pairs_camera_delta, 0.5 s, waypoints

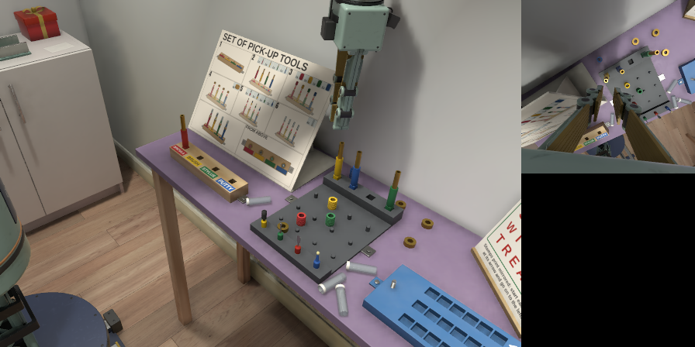R 173 -126 911, -3 80 59, 8 59 -80, 25. Camera 637, 1 -80 -59

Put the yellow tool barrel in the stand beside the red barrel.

position x=+15 y=+38 z=+40 rotation rx=+0.1 ry=+0.7 rz=-1.0
